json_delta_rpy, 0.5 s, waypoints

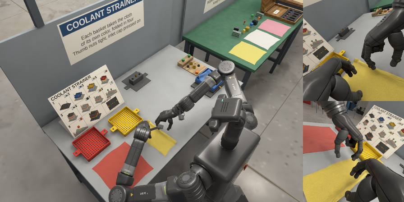R 394 -37 70, -10 23 -97, 84 54 5, 40, tips 15 19 125, 23 74 126, 6 74 125, -10 41 66, -22 39 60. L 434 54 74, -9 -24 -97, -85 52 -5, 44, tips 15 -17 125, 24 -76 126, 6 -77 126, -10 -41 65, -21 -39 59. Base. Camera -79 569 1188, 46 -48 -75, -72 -69 0

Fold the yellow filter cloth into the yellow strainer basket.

{"right": {"position": {"x": 21.3, "y": 11.3, "z": -16.6}, "rotation": {"roll": 2.7, "pitch": 1.0, "yaw": -11.9}, "thumb": {"thumb_x": 0.2, "thumb_y": 0.3, "thumb_z": 0.1}, "index": {"index_x": 0.0, "index_y": 0.2, "index_z": 0.0}, "middle": {"middle_x": 0.0, "middle_y": 0.2, "middle_z": 0.0}, "ring": {"ring_x": 0.0, "ring_y": 0.2, "ring_z": 0.0}, "little": {"little_x": 0.3, "little_y": -0.1, "little_z": -0.4}}, "left": {"position": {"x": -19.3, "y": 0.4, "z": -20.8}, "rotation": {"roll": -2.3, "pitch": 1.2, "yaw": 11.2}, "thumb": {"thumb_x": -0.8, "thumb_y": -0.5, "thumb_z": 0.0}, "index": {"index_x": -0.1, "index_y": 0.7, "index_z": 0.0}, "middle": {"middle_x": 0.0, "middle_y": 0.8, "middle_z": -0.1}, "ring": {"ring_x": -0.1, "ring_y": 0.1, "ring_z": -0.7}, "little": {"little_x": 0.7, "little_y": 0.0, "little_z": -0.7}}}
